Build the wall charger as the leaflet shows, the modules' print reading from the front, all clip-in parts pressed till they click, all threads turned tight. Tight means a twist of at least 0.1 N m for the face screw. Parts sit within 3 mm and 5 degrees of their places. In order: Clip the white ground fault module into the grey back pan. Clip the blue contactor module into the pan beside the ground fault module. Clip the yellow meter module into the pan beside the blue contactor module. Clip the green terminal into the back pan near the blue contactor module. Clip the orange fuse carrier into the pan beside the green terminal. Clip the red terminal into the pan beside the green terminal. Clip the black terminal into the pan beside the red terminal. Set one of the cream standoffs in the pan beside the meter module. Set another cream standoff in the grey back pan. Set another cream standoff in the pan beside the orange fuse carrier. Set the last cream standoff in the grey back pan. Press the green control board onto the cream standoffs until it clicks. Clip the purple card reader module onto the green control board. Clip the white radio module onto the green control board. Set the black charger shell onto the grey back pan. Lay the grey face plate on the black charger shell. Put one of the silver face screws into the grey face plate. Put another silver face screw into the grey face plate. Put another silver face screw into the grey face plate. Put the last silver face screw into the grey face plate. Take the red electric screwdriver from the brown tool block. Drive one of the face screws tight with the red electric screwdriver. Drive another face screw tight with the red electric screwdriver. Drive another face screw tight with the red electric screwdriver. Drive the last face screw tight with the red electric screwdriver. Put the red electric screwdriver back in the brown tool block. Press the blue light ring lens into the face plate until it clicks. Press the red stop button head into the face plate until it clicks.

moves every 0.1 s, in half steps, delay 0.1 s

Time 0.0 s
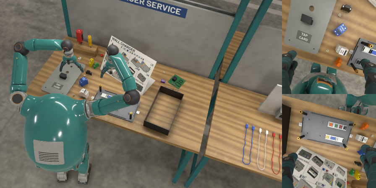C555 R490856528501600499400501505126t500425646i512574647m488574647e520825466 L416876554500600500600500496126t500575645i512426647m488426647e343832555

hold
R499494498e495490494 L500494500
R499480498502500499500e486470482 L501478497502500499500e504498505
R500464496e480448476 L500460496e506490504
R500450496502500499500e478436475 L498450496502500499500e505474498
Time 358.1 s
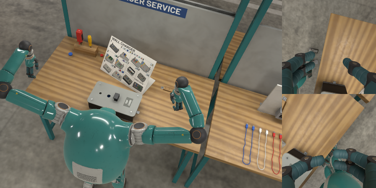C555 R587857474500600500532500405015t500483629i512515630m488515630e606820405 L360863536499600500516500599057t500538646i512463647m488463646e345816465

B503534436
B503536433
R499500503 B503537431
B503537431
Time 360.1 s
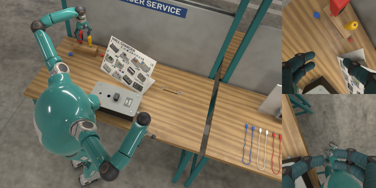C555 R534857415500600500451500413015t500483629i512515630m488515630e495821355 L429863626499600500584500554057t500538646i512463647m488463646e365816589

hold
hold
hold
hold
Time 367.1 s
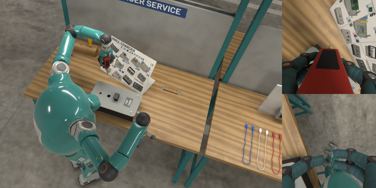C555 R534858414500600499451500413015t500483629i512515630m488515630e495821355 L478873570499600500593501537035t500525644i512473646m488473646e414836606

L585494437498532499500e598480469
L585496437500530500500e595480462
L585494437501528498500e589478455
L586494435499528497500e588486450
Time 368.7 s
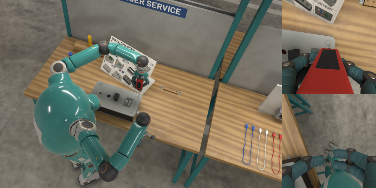C555 R534857414500600500451500413015t500483629i512515630m488515630e495821355 L535874528500600500598500478035t500525644i512473646m488473646e474831566

hold
L497504505503500504500
L496508512504500506500t500458477m500536482
L497504510502500505500
hold
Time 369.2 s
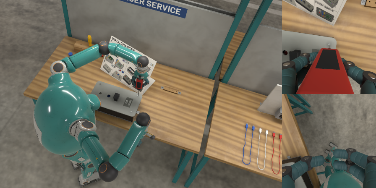C555 R534857414500600500451500413015t500483629i512515630m488515630e495821355 L535875529497600501598503478035t500525644i512473646m488473646e474831566

hold
L499498497
hold
hold
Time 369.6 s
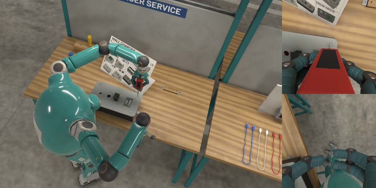C555 R534857414500600500451500413015t500483629i512515630m488515630e495821355 L535875530496600501597504478035t500525644i512473646m488474646e474832566

L500502500
L500510500
L500518500
L497520501
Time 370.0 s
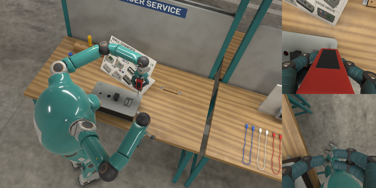C555 R534857414500600500451500413015t500483629i512515630m488515630e495821355 L535876530497600501597504478035t500525644i512473646m488474646e474832566

L499520502499502502500
L501518503t500457475i500536485m500534486
L501514503
hold
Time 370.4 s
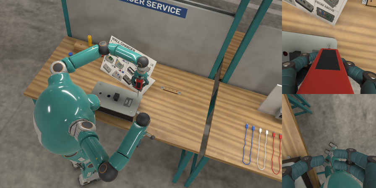C555 R534858414500600500451500413015t500483629i512515630m488515630e495821355 L534877529497600501597503477035t500525644i512473646m488473646e474832566

L500512500
L500510500
L499508502502502501500
hold
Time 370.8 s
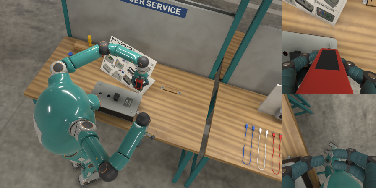C555 R534858414500600500451500413015t500483629i512515630m488515630e495821355 L535877529497600501597503477035t500525644i512473646m488473646e474832566

hold
hold
hold
L500508500
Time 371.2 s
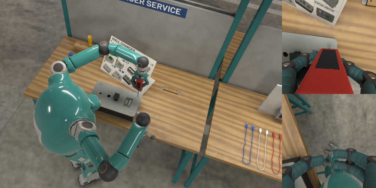C555 R534857414500600500451500413015t500483629i512515630m488515630e495821355 L535877530497600502597503476035t500525644i512473646m488473646e474832566

L500510500
hold
L499512502
L499512502499502502500
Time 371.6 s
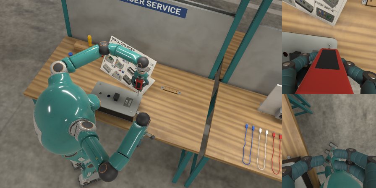C555 R534857414500600500451500413015t500483629i512515630m488515630e495821355 L535877529497600502597503476035t500525644i512473646m488473646e474832566

hold
hold
hold
hold
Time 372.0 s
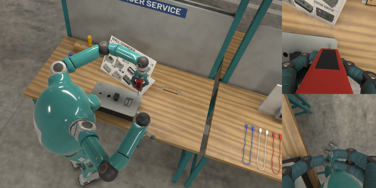C555 R534857414500600500451500413015t500483629i512515630m488515630e495821355 L534877530497600501597503476035t500525644i512473646m488473646e474833567

L500512500
L500512500499502502500
hold
hold
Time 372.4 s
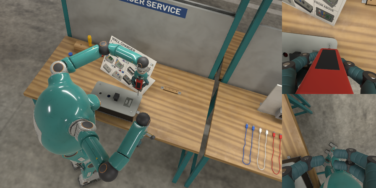C555 R534857414500600500451500413015t500483629i512515630m488515630e495821355 L535877529497600501597503475035t500525644i512473646m488473646e474833567

L499512502
L499512502502502501500
hold
hold
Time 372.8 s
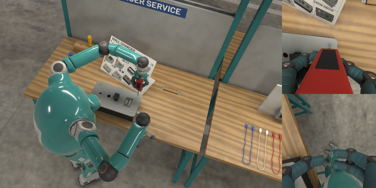C555 R534857414500600500451500413015t500483629i512515630m488515630e495821355 L534877530497600501597503474035t500525644i512473646m488473646e474833567

L500510500499500502500
hold
hold
L499512502
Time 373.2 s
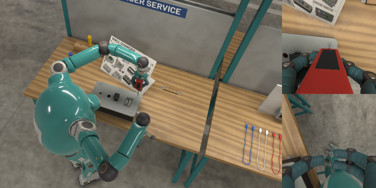C555 R534857414500600500451500413015t500483629i512515630m488515630e495821355 L535878530497600501597503474035t500525644i512473646m488473646e474833567

hold
hold
hold
L500512500499502502500
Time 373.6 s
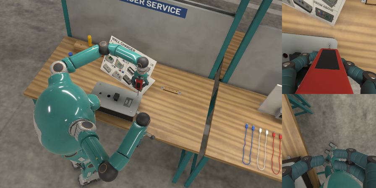C555 R534857414500600500451500413015t500483629i512515630m488515630e495821355 L534878530497600501597503474035t500525644i512473646m488473646e474833567

hold
hold
L500512500
L500512500502502501500
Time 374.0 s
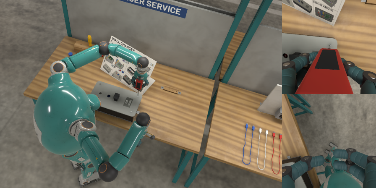C555 R534857414500600500451500413015t500483629i512515630m488515630e495821355 L535878530497600501596503474035t500525644i512473646m488473646e474833567

hold
L500512500499504502500
L502498501500500500500
hold
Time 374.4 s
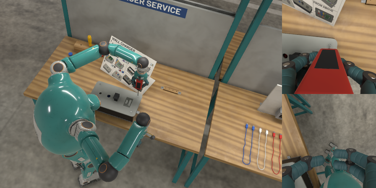C555 R534857414500600500451500413015t500483629i512515630m488515630e495821355 L535878530497600501596503474035t500525644i512473646m488473646e474833567

L500500500
hold
hold
L500500500500494500500
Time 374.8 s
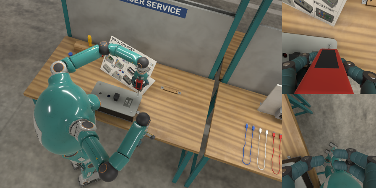C555 R534857414500600500451500413015t500483629i512515630m488515630e494821355 L535878530497600502597503476035t500525644i512473646m488473646e474833567

L500498500500486500500
L501484498500490500500
L500468496500500500500t500458476i500537484m500536485
L491458473500508500500e498464486
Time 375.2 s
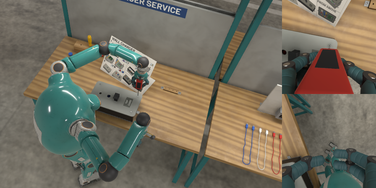C555 R534857414500600500451500413015t500483629i512515630m488515630e494821355 L535877530497600502598503483035t500525644i512473646m488473646e474832566

L479460447500514500500e500460478
L473474424500520500500e507474472
L470494412499526502500e512490468
L469506411499530502500
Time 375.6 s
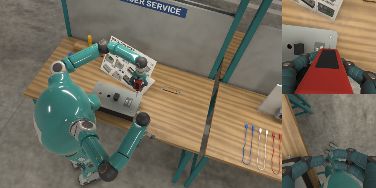C555 R534857414500600500451500413015t500483629i512515630m488515630e494820355 L531869519498600502596503473035t500525644i512473646m488473646e474825562

L469504413497530501500
L471510423499526502500
L478512437500520500500
L487516462500514500500
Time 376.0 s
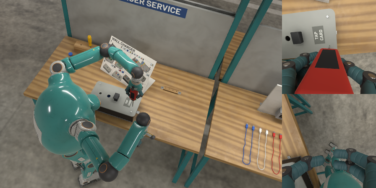C555 R534857414500600500451500413015t500483629i512515630m488515630e495821355 L525871500497600502588504453035t500525644i512473646m488473646e478825554

L495518484499510502500
L497512496497506501500
hold
hold
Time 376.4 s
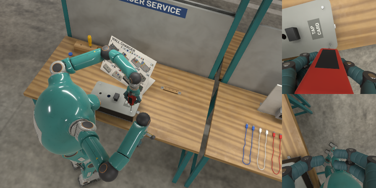C555 R534857414500600500451500413015t500483629i512515630m488515630e495821355 L523874495497600502584504446035t500525644i512473646m488473646e479827551

hold
L503504499503500499500
L505508498
L503504499503500499500
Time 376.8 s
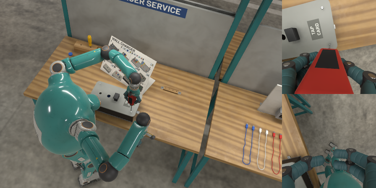C555 R534857414500600500451500413015t500483629i512515630m488515630e494821355 L523875495497600502584503445035t500525644i512473646m488473646e479827551

L502500501
hold
hold
L500500500
L500508500
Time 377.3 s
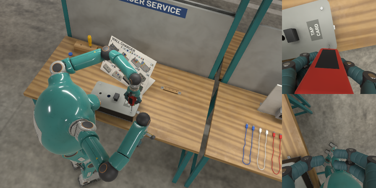C555 R534857414500600500451500413015t500483629i512515630m488515630e495821355 L524875495498600503584504446035t500525644i512473646m488473646e480827551

L498514499
L497518501
L499520502
hold
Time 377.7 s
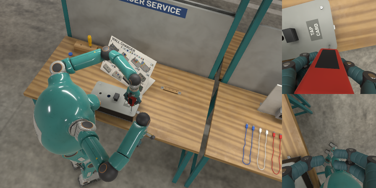C555 R534857414500600500451500413015t500483629i512515630m488515630e495821355 L523876495498600503584503446035t500525644i512473646m488473646e480828551

L502514501499502502500
hold
L500512500
L500510500
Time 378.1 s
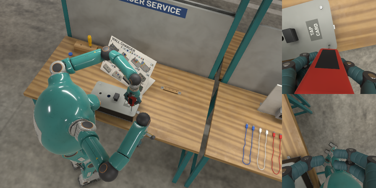C555 R534858414500600500451500413015t500483629i512515630m488515630e495821355 L524877495498600503583503445035t500525644i512473646m488473646e480828551

L500508500502502501500
hold
hold
hold
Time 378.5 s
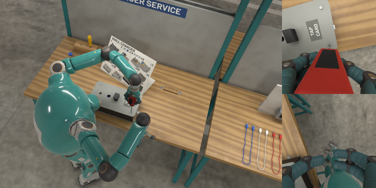C555 R534858414500600500451500413015t500483629i512515630m488515630e495821355 L524877495497600503583504444035t500525644i512473646m488473646e480828551

hold
hold
L500508500
L499510502
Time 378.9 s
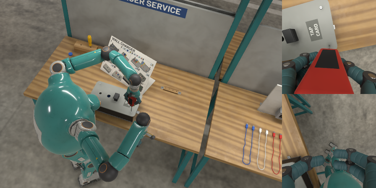C555 R534857414500600500451500413015t500483629i512515630m488515630e495821355 L524877495498600503583504444035t500525644i512473646m488473646e480828551

hold
L500512500500502500500
hold
hold
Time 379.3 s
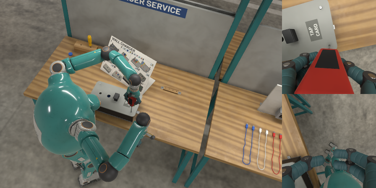C555 R534857414500600500451500413015t500483629i512515630m488515630e495821355 L524877495498600503583503444035t500525644i512473646m488473646e480828551

hold
hold
L499510502499502502500
hold
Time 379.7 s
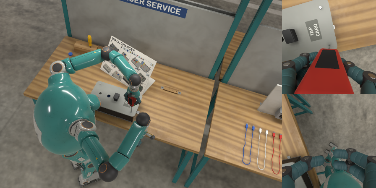C555 R534857414500600500451500413015t500483629i512515630m488515630e495821355 L524877495498600503583504444035t500525644i512473646m488473646e480828551

L502510501500502500500
L500510500
hold
hold
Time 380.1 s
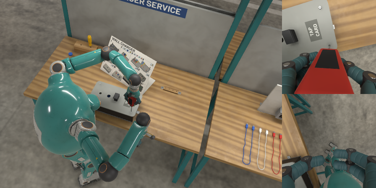C555 R534857414500600500451500413015t500483629i512515630m488515630e495821355 L524877495498600503582503443035t500525644i512473646m488473646e480828551

hold
hold
L500510500
hold
